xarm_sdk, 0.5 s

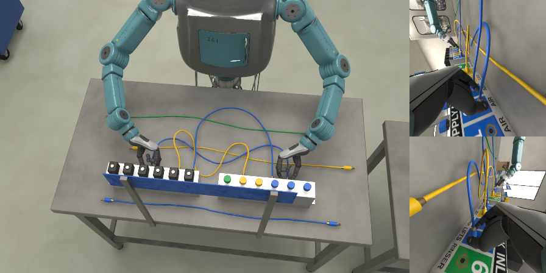R 610 -232 51, 75 9 -65, -12 99 0, 14, tips 17 27 124, 15 68 125, 7 44 67. L 586 288 47, 78 2 -62, -2 100 1, 15, tips 15 -26 124, 15 -68 125, 6 -43 72. Base. Camera 1147 112 1427, -45 -10 -89, -13 99 -4
right.set_servo_cartesian([610.4, -232.2, 51.3, 179.7, 49.2, -173.4])
right.set_gripper_position(123)
right.move_thumb(17.5, 27.3, 123.9)
right.move_index(15.5, 68.2, 124.9)
right.move_middle(6.6, 44.2, 66.7)
left.set_servo_cartesian([586.0, 287.7, 46.8, 179.5, 51.7, -179.3])
left.set_gripper_position(132)
left.move_thumb(15.2, -25.7, 124.1)
left.move_index(15.2, -68.1, 125.3)
left.move_middle(6.1, -43.2, 72.4)
base.move(0.0, 0.0, 0.0)

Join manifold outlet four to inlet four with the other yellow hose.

right.set_servo_cartesian([605.2, -237.5, 80.5, 179.8, 49.1, -183.0])
right.set_gripper_position(129)
right.move_thumb(15.6, 26.2, 123.9)
right.move_index(15.5, 67.8, 125.1)
right.move_middle(6.6, 43.1, 73.9)
left.set_servo_cartesian([580.2, 302.4, 81.0, 183.4, 51.6, -167.7])
left.set_gripper_position(122)
left.move_thumb(15.1, -25.9, 124.1)
left.move_index(15.0, -67.5, 125.3)
left.move_middle(6.1, -43.4, 73.7)
base.move(0.2, 0.0, 0.0)
